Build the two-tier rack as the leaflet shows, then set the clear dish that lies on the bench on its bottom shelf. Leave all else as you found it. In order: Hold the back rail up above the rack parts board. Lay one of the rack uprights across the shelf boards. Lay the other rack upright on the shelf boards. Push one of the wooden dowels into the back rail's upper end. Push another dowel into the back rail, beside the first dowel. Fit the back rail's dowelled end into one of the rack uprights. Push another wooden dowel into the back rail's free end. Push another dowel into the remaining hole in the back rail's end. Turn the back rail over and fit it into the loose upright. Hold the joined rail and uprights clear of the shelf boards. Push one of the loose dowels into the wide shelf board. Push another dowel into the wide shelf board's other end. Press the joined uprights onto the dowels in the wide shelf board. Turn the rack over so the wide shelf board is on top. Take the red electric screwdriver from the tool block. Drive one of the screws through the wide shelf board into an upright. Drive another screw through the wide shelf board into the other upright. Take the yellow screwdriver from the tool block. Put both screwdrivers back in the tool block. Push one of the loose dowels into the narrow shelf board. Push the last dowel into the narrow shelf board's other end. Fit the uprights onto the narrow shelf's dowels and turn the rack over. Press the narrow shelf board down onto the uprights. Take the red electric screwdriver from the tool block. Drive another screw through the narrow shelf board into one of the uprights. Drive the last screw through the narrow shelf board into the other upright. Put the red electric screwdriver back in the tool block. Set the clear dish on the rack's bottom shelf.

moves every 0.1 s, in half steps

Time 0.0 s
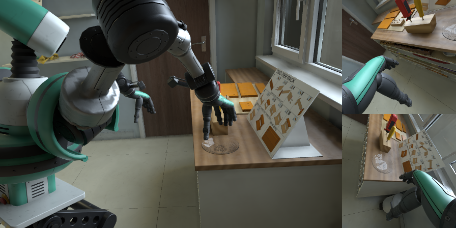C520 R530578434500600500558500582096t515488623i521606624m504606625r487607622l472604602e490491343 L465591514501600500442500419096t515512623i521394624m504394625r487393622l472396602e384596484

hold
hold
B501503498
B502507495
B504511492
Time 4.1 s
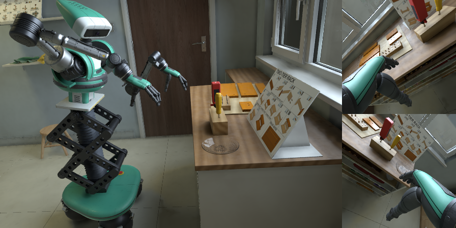C520 R466577517500600500600500493096t515488623i521606624m504606625r487607622l472604602e369491500 L502591614500600499400500508096t515512623i521394624m504394625r487393622l472396602e432596665

B526570452
B525568453
B524567454
B524566454
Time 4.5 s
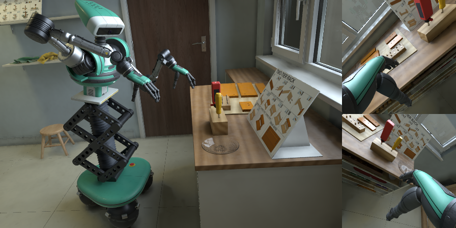C520 R465578532500600500598500479096t515488623i521606624m504606625r487607622l472604602e366491529 L514591623500600499402500522096t515512623i521394624m504394625r487393622l472396602e452596683

B524564455
B523562457
B522561458
B521559459
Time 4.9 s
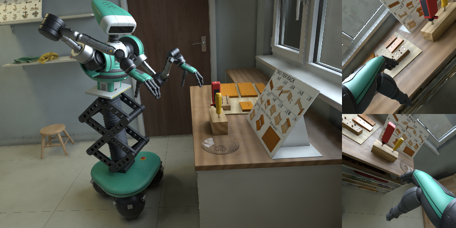C520 R467578546500600500594500466096t515488623i521606624m504606625r487607622l472604602e368491556 L527591630500600499406500534096t515512623i521394624m504394625r487393622l472396602e473596698

B520556461
B519554463
B519552465
B518549466
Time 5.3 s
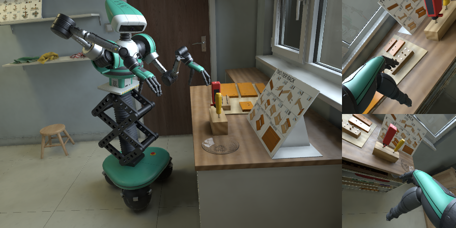C520 R469578557500600500590500456096t515488623i521606624m504606625r487607622l472604602e372491578 L538591634500600499410500544096t515512623i521394624m504394625r487393622l472396602e492596708

B517546468
B515544470
B514541472
B513538473
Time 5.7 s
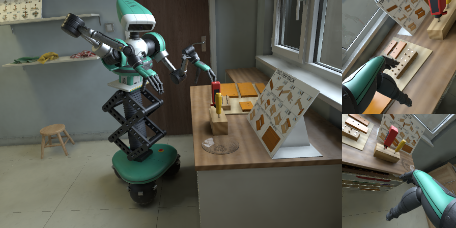C520 R471577566500600500586500449096t515488623i521606624m504606625r487607622l472604602e377491596 L547591637500600499414500552096t515512623i521394624m504394625r487393622l472396602e508596714

B512535476
B511532478
B510528480
B509525482
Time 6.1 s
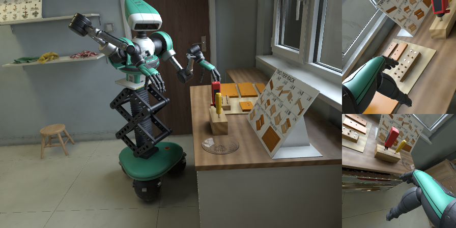C520 R474578572500600500582501443096t515488623i521606624m504606625r487607622l472604602e381491609 L554591638500600499418500557096t515512623i521394624m504394625r487393622l472396602e521596718

B508522485
B506519487
B505516490
B504512492
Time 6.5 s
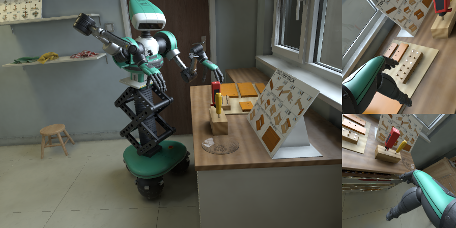C520 R476578576500600500580500440096t515488623i521606624m504606625r487607622l472604602e385491617 L558591639500600499420500560096t515512623i521394624m504394625r487393622l472396602e528596720

B503509494
B501505496
hold
hold
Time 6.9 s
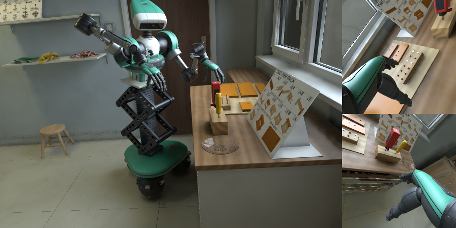C520 R476578577500600500580501440096t515488623i521606624m504606625r487607622l472604602e386491619 L558591639500600499421500561096t515512623i521394624m504394625r487393622l472396602e530596720

hold
hold
hold
hold
Lr500504501
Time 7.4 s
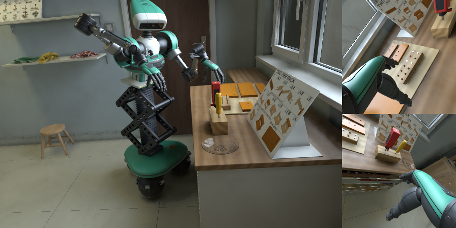C520 R476578577500600500580501440096t515488623i521606624m504606625r487607622l472604602e386491619 L558591638500600499421500561096t515512623i521394624m504394625r487393622l472396602e530596720

Li501500500m501500500r500524499l501512505
Li502500500m502500500r501557481l505543504
Li502500500r502558455l507562480
Lr503535451l505548456
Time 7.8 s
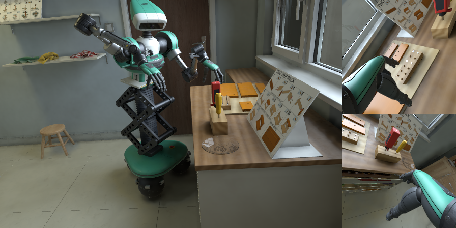C520 R476578577500600500580501440096t515488623i521606624m504606625r487607622l472604602e386491619 L558591638500600499421500561096t515512623i523395624m506394625r489451600l477442604e530596720

Lr501510470l502519460
Ll500501477
Lr500500498l501500495
Re495508497 Lr500500498l501500498
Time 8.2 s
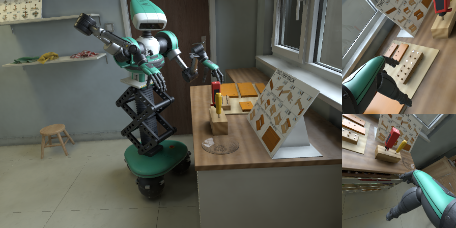C520 R476578577500600500580501440096t515488623i521606624m504606625r487607622l472604602e386491619 L558591638500600499421500561096t515512623i523394624m506394625r490461570l479462562e530596720

Re476534486 Ll501500498
Re463560476 Lr500500498l500500498
Re460572473 Lr500500498l500500499
R499500498e464572475 Ll500499499
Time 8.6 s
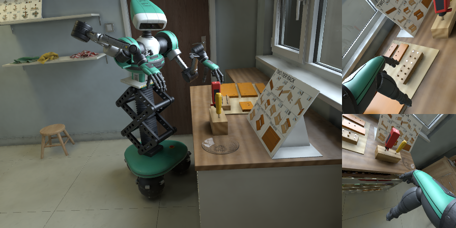C520 R476578577500600501580500440096t515488623i521606624m504606625r487607622l472604602e379502615 L558591638500600499421500561096t515512623i523394624m506394625r490461568l479462560e530596720

Re471570477
Re477568480 Lr500499499
Re483566483
R498500501e487558487 Lr500499499
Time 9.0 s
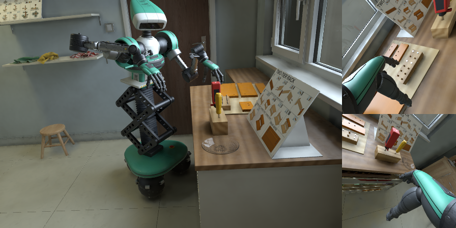C520 R476578577500600500580500440096t515488623i521606624m504606625r487607622l472604602e374516611 L558591638500600499421500561096t515512623i523394624m506394625r490460567l479461559e530596720

Re491550489
Re492548491
Re498542491
Re499538493
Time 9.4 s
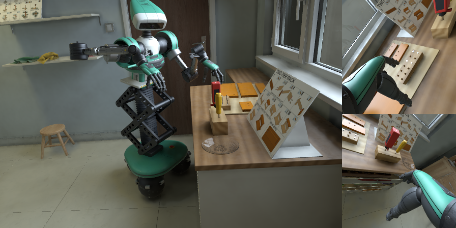C520 R475578577500600500580500440096t515488623i521606624m504606625r487607622l472604602e372526609 L558591638500600499421500561096t515512623i523394624m506394625r490460566l479461559e530596720

Re498536494
Re501532494
Re499530496
hold
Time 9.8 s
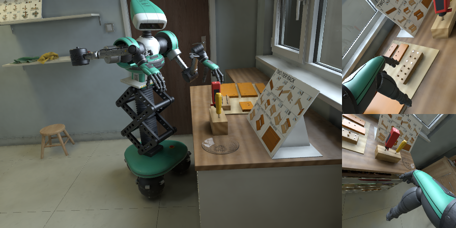C520 R475578577500600500580500440096t515488623i521606624m504606625r487607622l472604602e372533608 L558591638500600499421500561096t515512623i523394624m506394625r490460566l479461559e530596720

hold
hold
hold
L527504514500496500500t500497501i500506501m500503500e523492522
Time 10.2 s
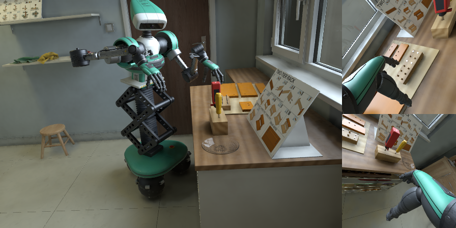C520 R475578577500600500580500440096t515488623i521606624m504606625r487607622l472604602e372534608 L558591639500600499421500561096t515512623i523395624m506394625r490460566l479461559e530596720

Re502508499 L555510527500492500500t500491501i500512501m500509500e545484543
L578516540500488500500t500488501i500513500m500512500e542486549
L590520545500486500500t500489500i501505500m500511500
L601522552500486500500t500496500i501503500m500505500
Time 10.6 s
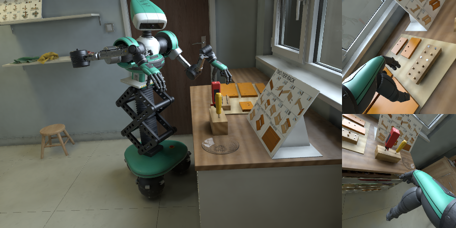C520 R476577577500600500580500440096t515488623i521606624m504606625r487607622l472604602e372535607 L576595647500600500415500553076t515499624i524408625m506407625r490460566l479461559e538593729

L608522557500484500500t500497500i500503500
L612522559499484498500i500502500m500502500
L613524558499484498500
L613524558500484500500i500499500
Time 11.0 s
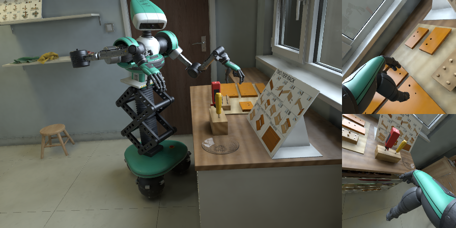C520 R475578577500600500580500440096t515488623i521606624m504606625r487607622l472604602e372535607 L600600659499600499410500543073t515497624i524410625m506409625r490460566l479461559e542592736

R500500500 L613522558502482499500
L612524556500482497500
L609524556500484497500
L606522556499484498500
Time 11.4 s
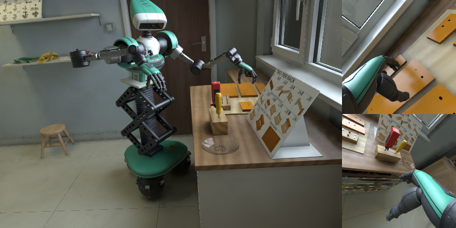C520 R476578577500600500580500440096t515488623i521606624m504606625r487607622l472604602e372535607 L624605670499600500405499532073t515497624i524409625m506409625r490460566l479461559e547587738

L601520552499486498500
L593520546500486497500
L584518540500488497500
L574516535500488497500
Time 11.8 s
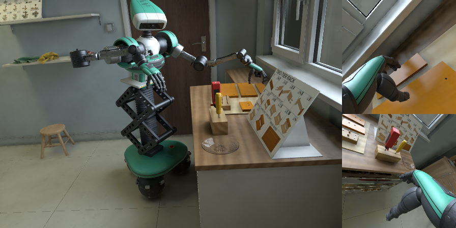C520 R476578577500600500580500440096t515488623i521606624m504606625r487607622l472604602e372535607 L644610680499600499403499522073t515497624i524409625m506409625r490460566l479461559e552580736

L568514533500490497500
L558512528502492499500
L547508524502492499500
L527504511
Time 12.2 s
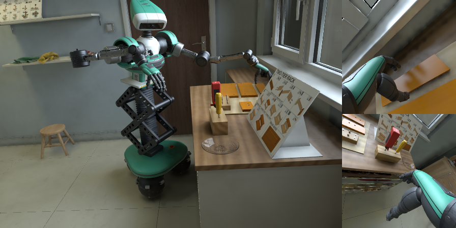C520 R476578577500600500580500440096t515488623i521606624m504606625r487607622l472604602e372535607 L655612686499600500401499516073t515497624i524409625m506409625r490460566l479461559e557570732

hold
hold
hold
L500500500
hold
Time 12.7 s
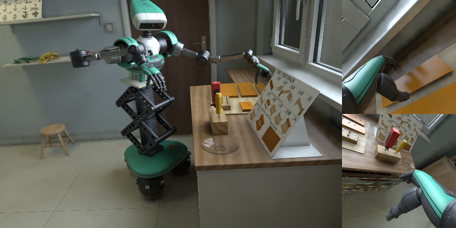C520 R476578577500600500580500440096t515488623i521606624m504606625r487607622l472604602e372535607 L656612686500600500401500516073t515497624i524409625m506409625r490460566l479461559e557569731

L497508497
L494524492
L492536491
L495536494
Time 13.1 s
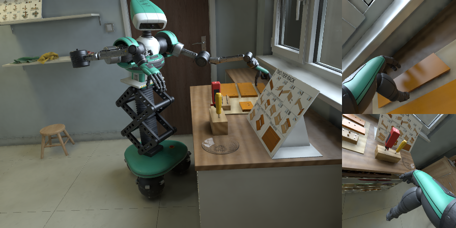C520 R475578577500600500580500440096t515488623i521606624m504606625r487607622l472604602e372535607 L655617684500600500401500516073t515497624i524409625m506409625r490460566l479461559e556570730

L496532498
L496526498
L497518500t500495500i500506500m500505500
hold
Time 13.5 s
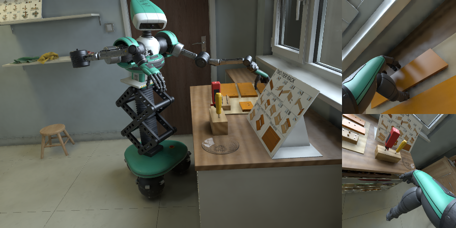C520 R476578577500600500580500440096t515488623i521606624m504606625r487607622l472604602e372535607 L654622684500600500401500516070t515496624i524411625m506411625r490460566l479461559e556572729

Lt500495500i500505500m500505500
Lt500495500i500505500m501505500
Lt500495500i500505500m501505500
Lt500495500i500505500m500505500
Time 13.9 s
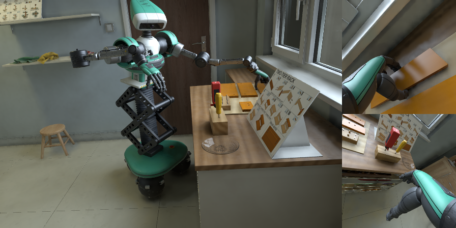C520 R475578577500600500580500440096t515488623i521606624m504606625r487607622l472604602e372535607 L654622684500600500401500516059t515491624i524418625m507418625r490460566l479461559e556572729

Lt500501500i500501500m500505500
Lt500494500i500502500m500502500
L500500500t501483498i499508499m500507498r500500497l500500498
Lt502471496i499513499m499512497
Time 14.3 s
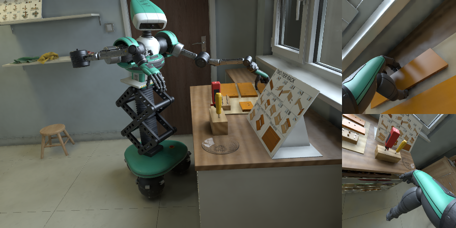C520 R476578577500600500580500440096t515488623i521606624m504606625r487607622l472604602e372535607 L654622684500600500401500516056t515490624i524419625m507419626r490460566l479461559e556572729

L500490500t502470495i499514498m499514496r500500497l501500497
L500472500t502470495i499517498m499516496r500500497
L497450500497500500500r500500497l501499498
L490434498493502501500t502470494r500500497l500500498
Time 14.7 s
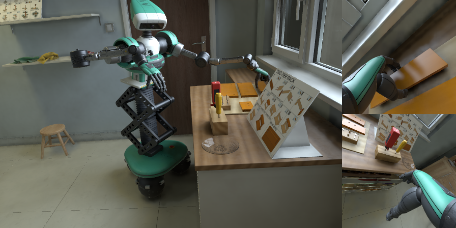C520 R476578577500600500580500440096t515488623i521606624m504606625r487607622l472604602e372535607 L654617684500600499401500516054t515489624i524420625m506420625r490460562l479460556e556572731

L472428491482506507500t502469494r500500497l500500498
L448430483468510515500
L427434476456514522500r500499497l500499498e484536541
L416436472449516526500e480538536
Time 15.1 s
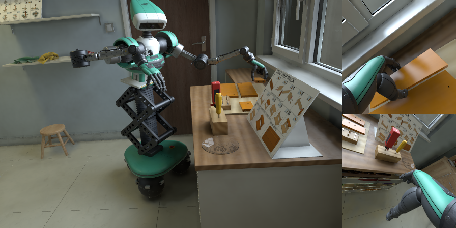C520 R476578577500600500580500440096t515488623i521606624m504606625r487607622l472604602e372535607 L644603680490597479403495523054t515489624i524420626m506420625r490460559l479460553e554578738

L411436469444518527500
L408438466443518528500r500499499l500499499
L407438467441518529500
L406440466441520529500
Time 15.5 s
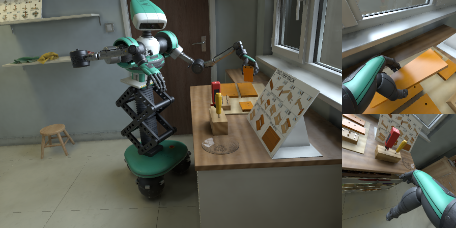C520 R476578577500600500580500440096t515488623i521606624m504606625r487607622l472604602e372535607 L623589672468578446408489538054t515489624i524420626m506420625r490459557l478459552e547587741

L407442464443520528500r499499499l500499499
L409444463444518527500
L413446465446518525500
L418448466449518526500e460532491
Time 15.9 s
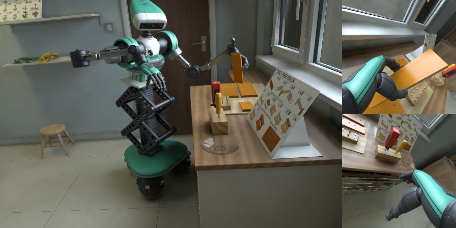C520 R476578577500600500580500440096t515488623i521606624m504606625r487607622l472604602e372535607 L603576664448545427416491554054t514489624i524420626m506420625r490458556l478458551e538595736

L425452468452516523500e467526514
L433458471458514521500e469524519
L440462474461512519500e471520518
L444466475465512518500e472518513
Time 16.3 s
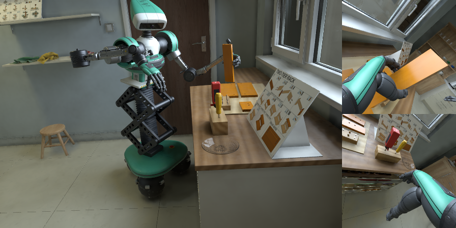C520 R476578577500600500580500440096t515488623i521606624m504606625r487607622l472604602e372535607 L588566658436513424424497564054t514489624i524420626m506420625r489458556l478458551e531600740

L461476483474508513500e478514502
L481488492
hold
hold
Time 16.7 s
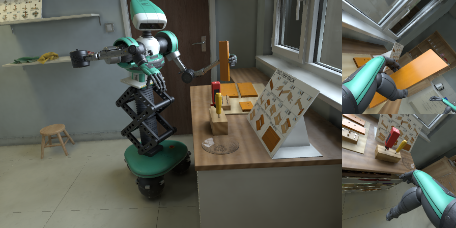C520 R476578577500600500580500440096t515488623i521606624m504606625r487607622l472604602e372535607 L583563656433500426426500567054t514489624i524420626m506420625r489458556l478458551e528602740

hold
B500500503
B501500512
B502500524
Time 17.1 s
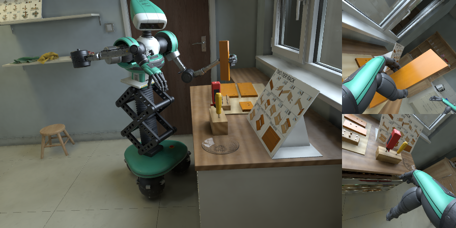C520 R479578577500600500581500442096t515488623i521606624m504606625r487607622l472604602e374535606 L584562659435501424424500566054t514489624i524420626m506420625r489458556l478458551e528602741

B503500537
B503500548
B504500559
B504500567
